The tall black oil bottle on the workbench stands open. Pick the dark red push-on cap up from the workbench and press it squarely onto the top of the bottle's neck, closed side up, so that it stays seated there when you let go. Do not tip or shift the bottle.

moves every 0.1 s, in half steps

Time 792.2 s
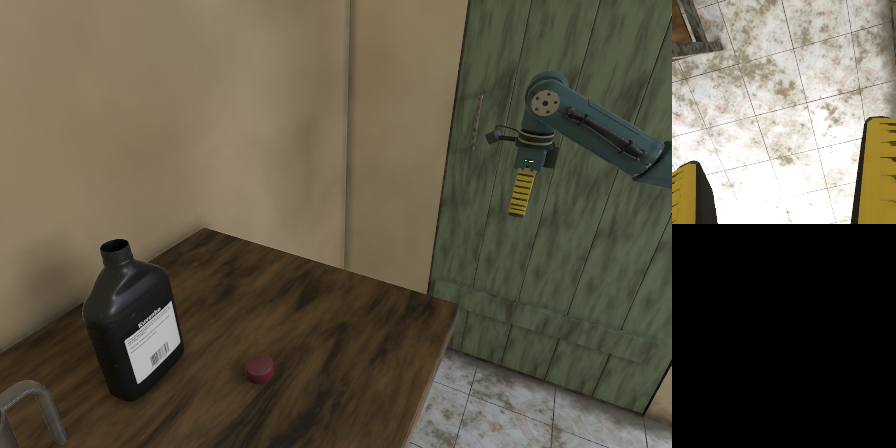C530 R600602454500600500545500589092e658568412

hold
B502500502
B506500509
B513500518
B520500528
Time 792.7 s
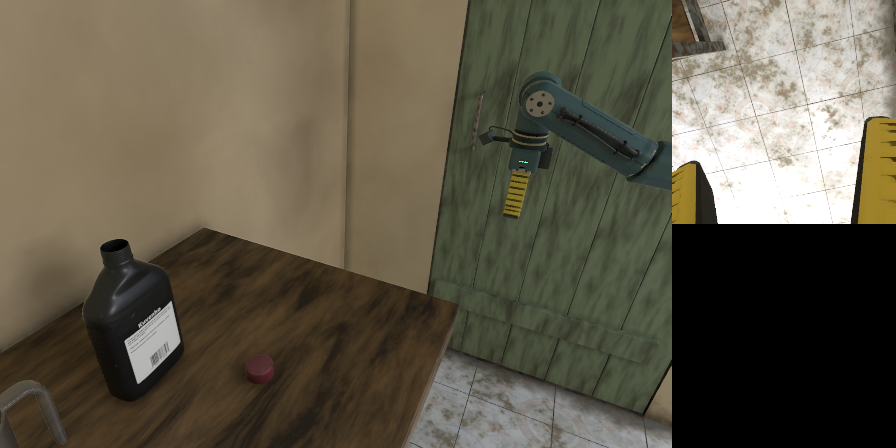C530 R597603453500600500542500591092e655568413

B526499536
B532498544
B538497552
B544495559
B550492565
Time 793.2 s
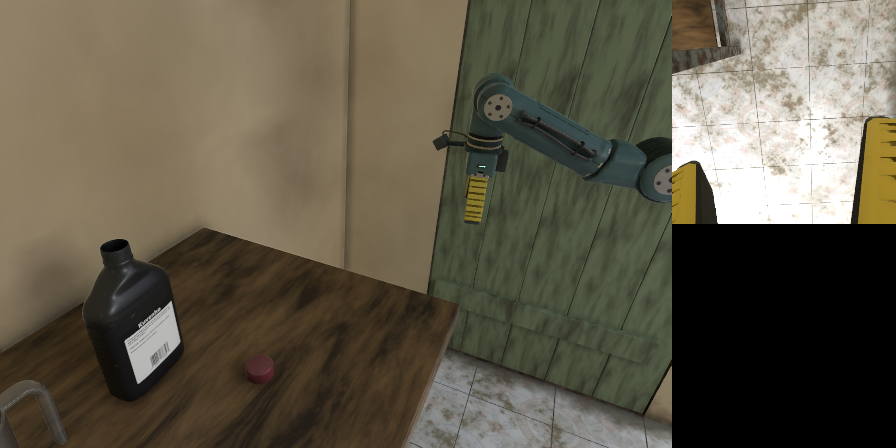C530 R570603447500600500524500597092e638568417

B554489571
B558485575
B560481578
B561477581
B561472582
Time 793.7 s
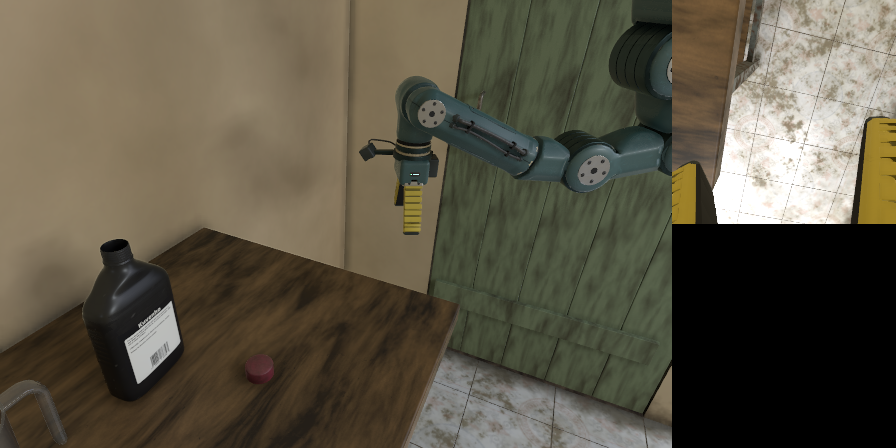C530 R538602437500600500498500600092e608568426

B559468583
B557465582
B553463580
B548461577
B543461574
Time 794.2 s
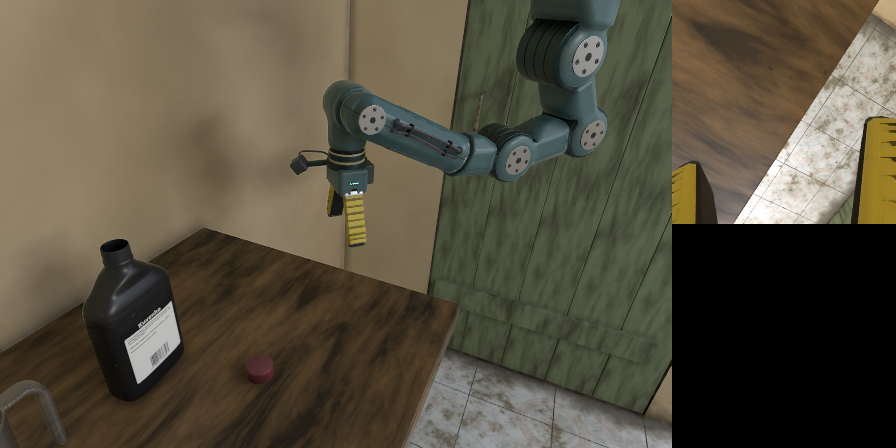C530 R505602425500600500465500594092e578568437

B538462569
B532464563
B526467557
B521470550
B517474542
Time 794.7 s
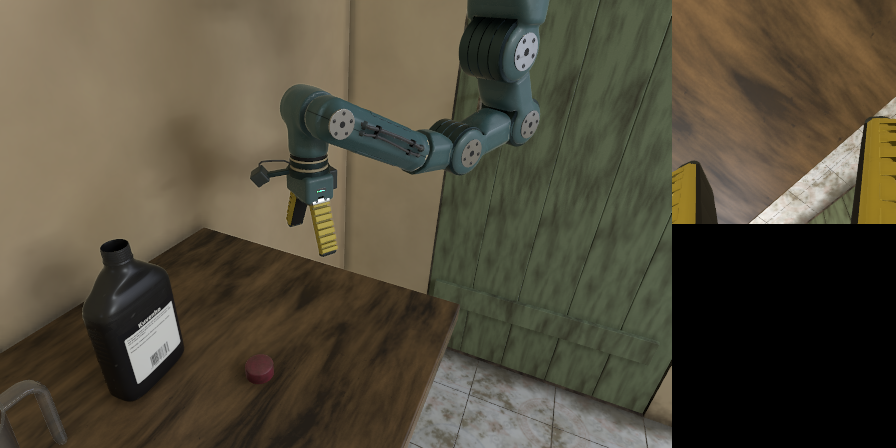C530 R491602417500600500446500584092e558568444

B513479533
B509485525
B505491516
B502496507
hold
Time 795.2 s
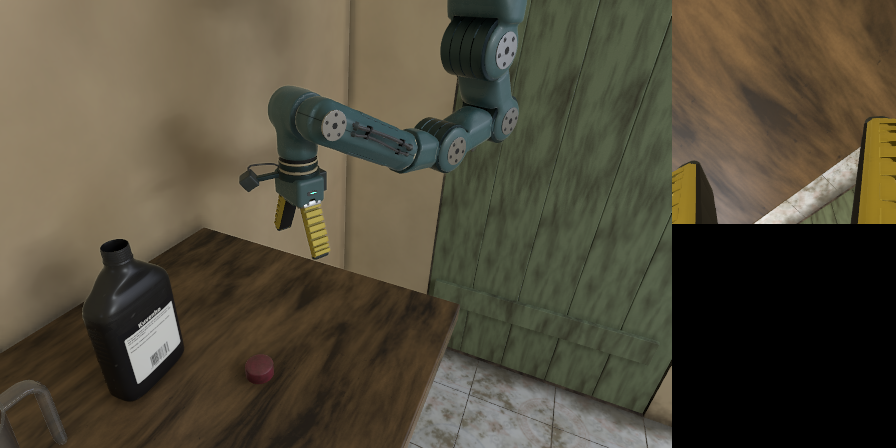C530 R488602414500600500440500580092e551568446

hold
R497504482497498503500
R495510459494496507500
R492514434488494513500
R492514416482492522500
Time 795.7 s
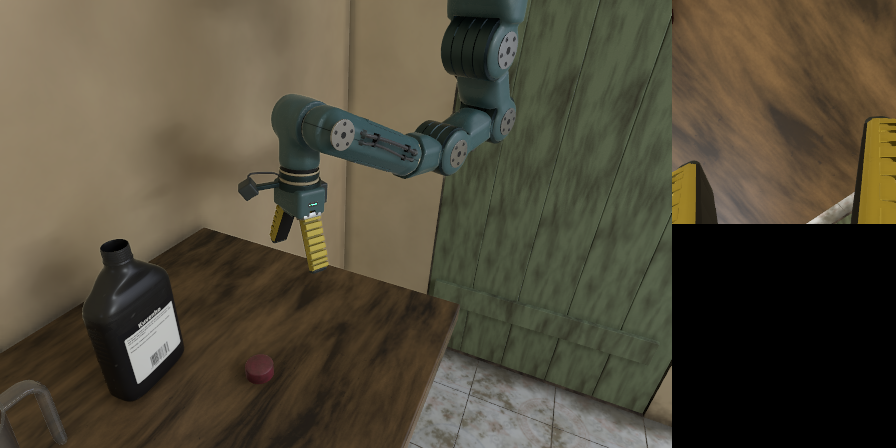C530 R486605404493600494438501578092e552569445

R493514408478490526500
R493512407476490526500
R489516408476490526500
R486520407476488526500
R483528415477490524500
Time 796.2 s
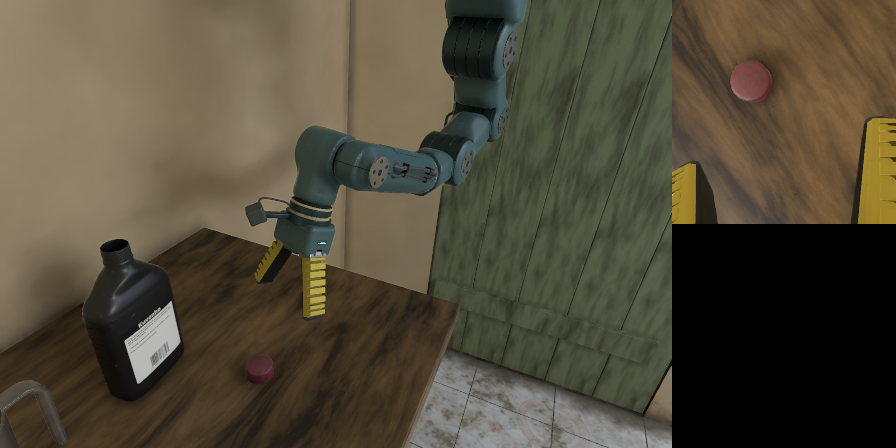C530 R484609381474593474431501572092e555573443

R481534428482492520500
R483534444486494514500
R486530463493496509500
R491518482
hold
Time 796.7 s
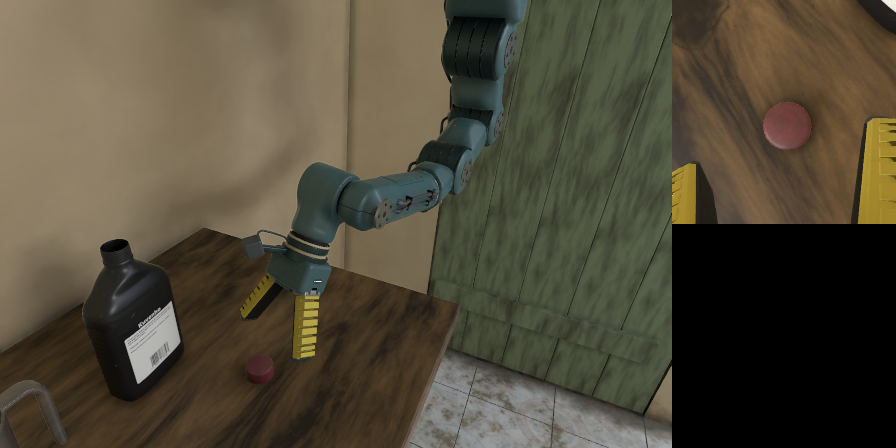C530 R480616368466587464428500569092e554577440

R500500500498500501500
hold
R497502499500500500466
R490508495
R483516489
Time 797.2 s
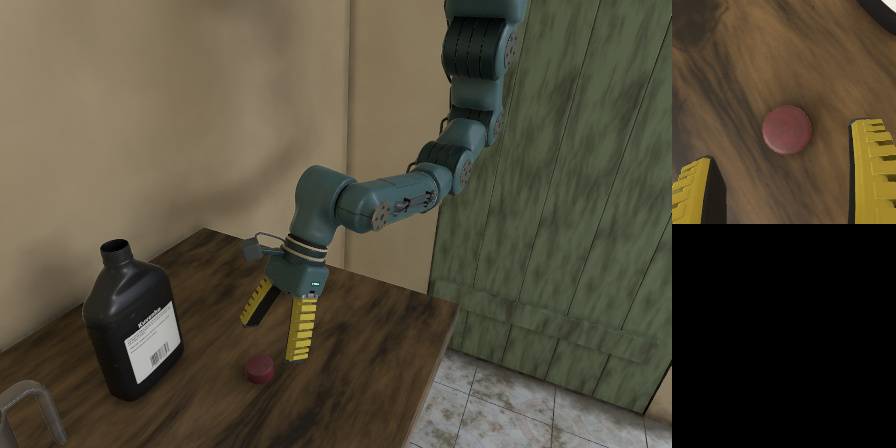C530 R479618367466587464428500569074e553577439

R479524484
R481528484
R484528487
R490524491
R493520494
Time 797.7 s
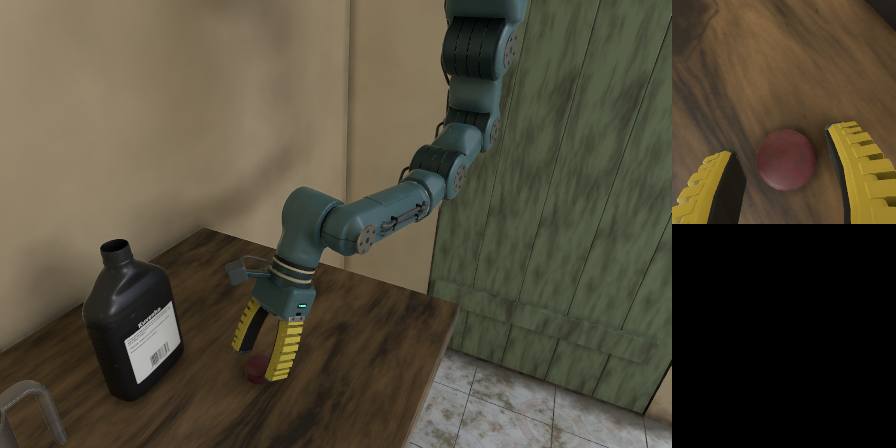C530 R475625364466587464428500569059e550577435

R496516495500500500460
R497510497498500501460
R499504498498500501460
R501504502500500500460
R501504502500500500490
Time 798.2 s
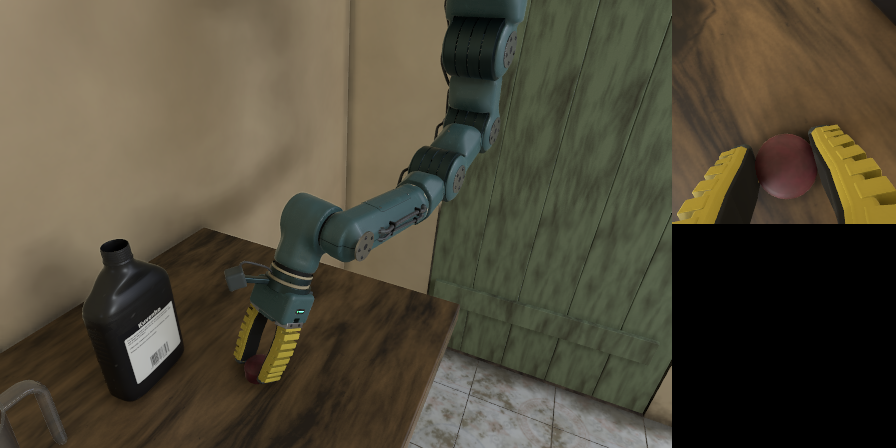C530 R474626363465586464428500569036e550578435

R503504501502500499490
R503504501502500499490
R503504501500500500490
R501506502500500500490
R501506502502500499490
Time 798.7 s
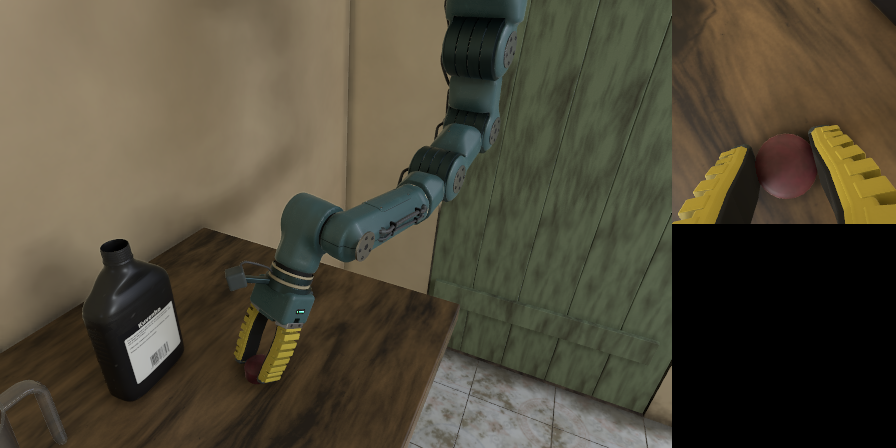C530 R474626363465586464428500569036e550578435

R501506502502500499490
hold
hold
R501488502
R501468504
R497440503
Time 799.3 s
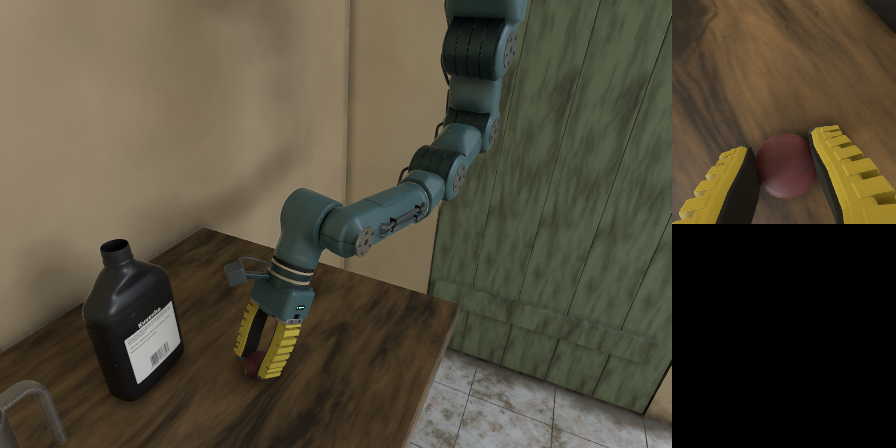C530 R474623364465587464428500569036e550577435

R493422505
R488408509499498498500
R483404511
R478404515500498500500
R475402514500496500500
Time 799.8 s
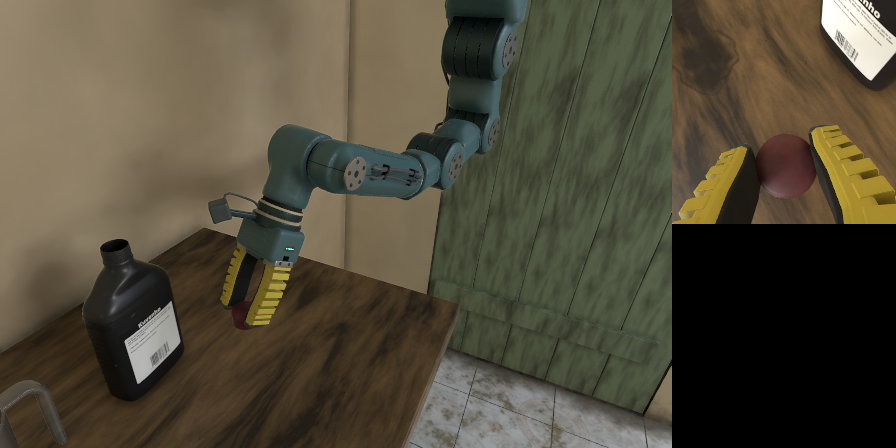C530 R471599366466586463427500568036e546570433

R471404513
R464406513502498499500
R457410512502498499500
R452412509500496500500
R445418506
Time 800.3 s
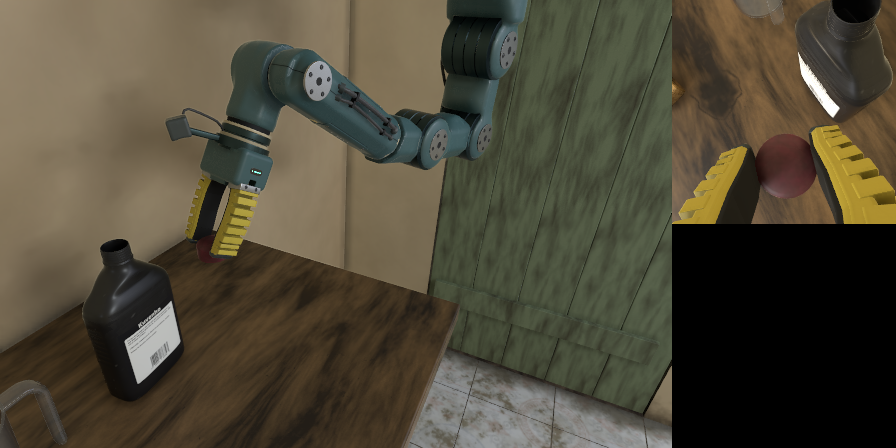C530 R462577369467587463425500566036e536558427

R436424501500498500500
R427436493501498502500e438442472
R420450487499498503500e437446468
R424474479499498503500
R433494476
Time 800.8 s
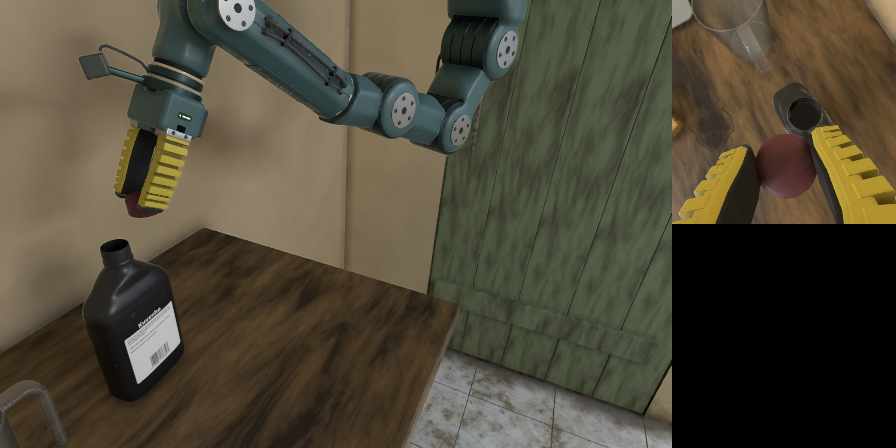C530 R441559367468587462423500564036e520542420

R448510477
R463516482498500501500
R481512488
R494506496
hold
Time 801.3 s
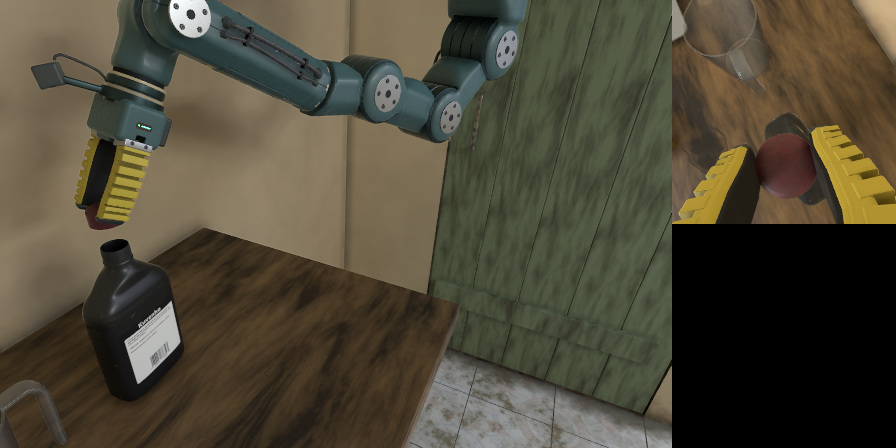C530 R433561364468587461423500564036e515537417

hold
hold
hold
R499500498
hold
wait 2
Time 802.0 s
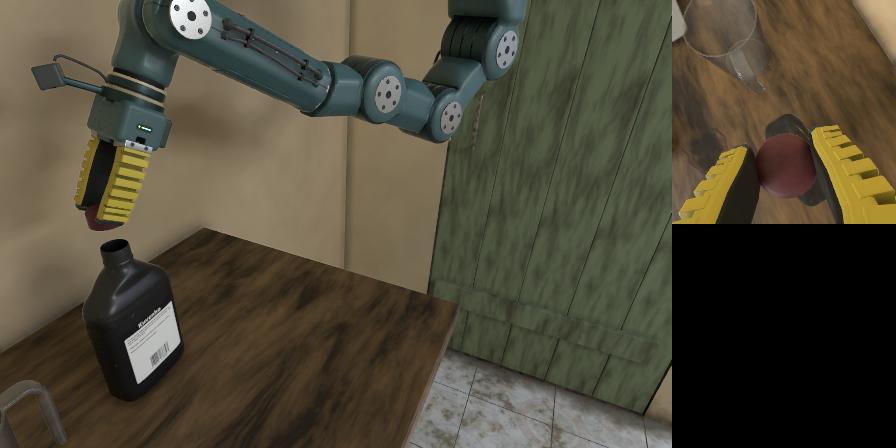C530 R433562363468587461423500564036e515537417

R500514500
R498526501
R498532501
R498528501
R500522500
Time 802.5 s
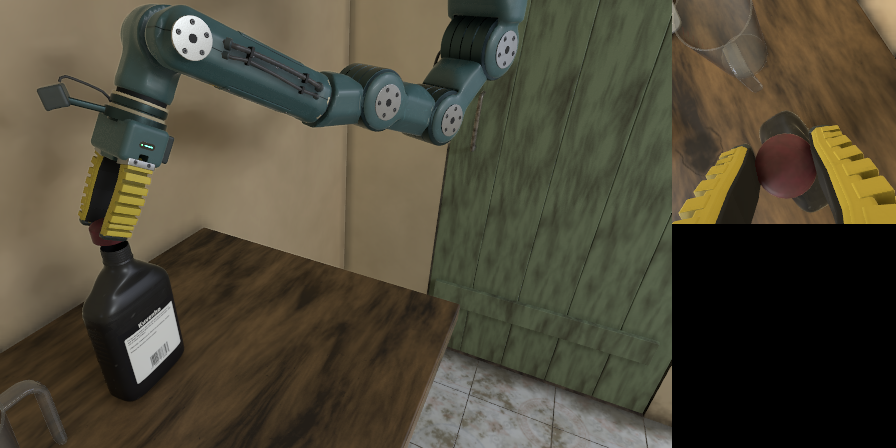C530 R433567363468587461423500564036e515540418

R500518500
R500516500
R503516501502500499500
R503518501
R504524500503500497500
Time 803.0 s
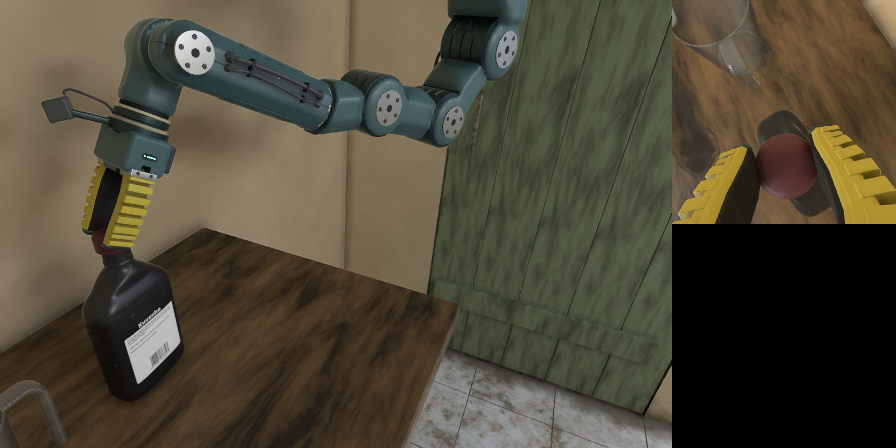C530 R433570363468587461423500564036e516542418

R505530502
R505534502
hold
R505534502
hold
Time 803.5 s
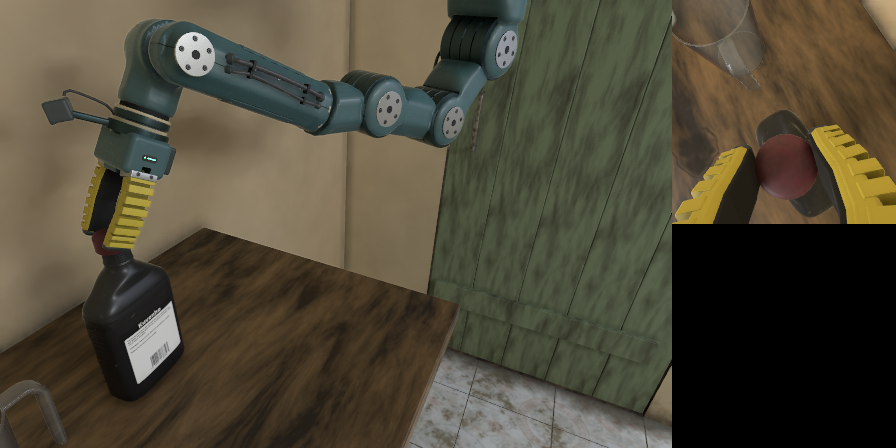C530 R433571363468587462423500564037e516542418

hold
R505526502
R503518503501500497500
R503512501
R503506501501500497540
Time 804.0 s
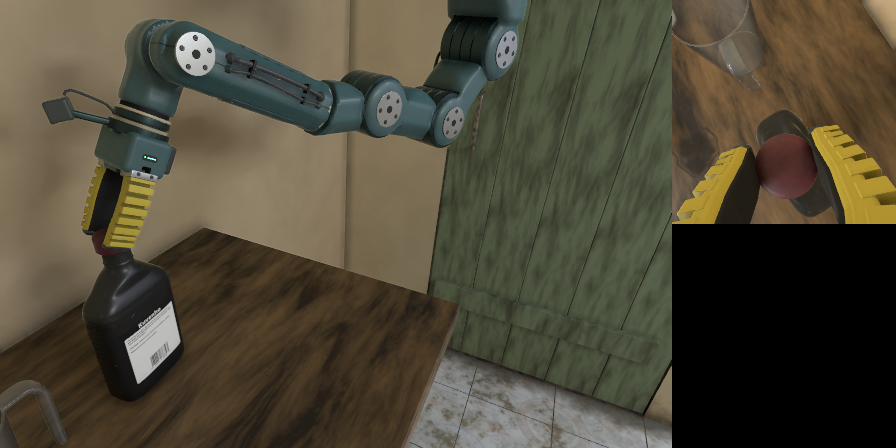C530 R433570363468587461423500564036e516542418

R501504502502500499540
R500502500500500500537
R499496498
R500494500
R501486502
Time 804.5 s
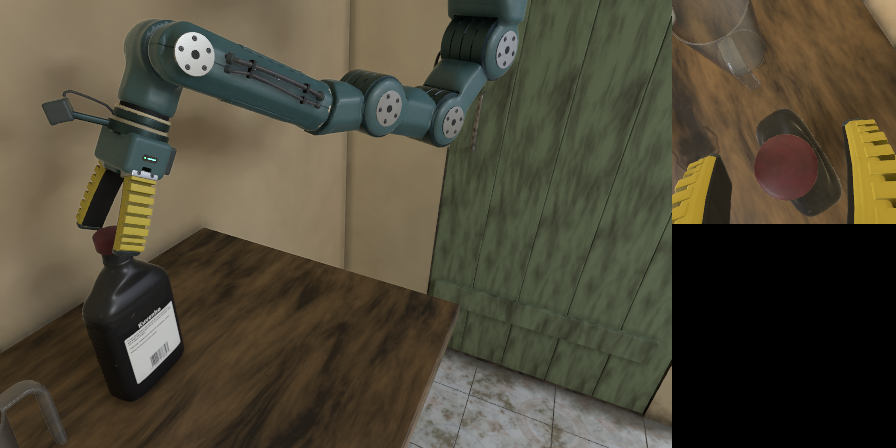C530 R433571363468587462423500564075e516542418

R501474502
R504462505
R508454510
R513448517
R515444518
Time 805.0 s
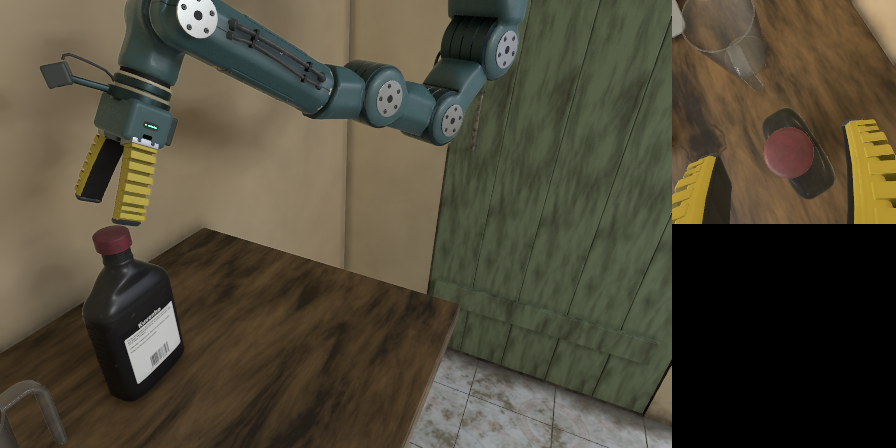C530 R435560366468587462423500564075e516538418

R515452518
R512466515
R507484508
hold
hold
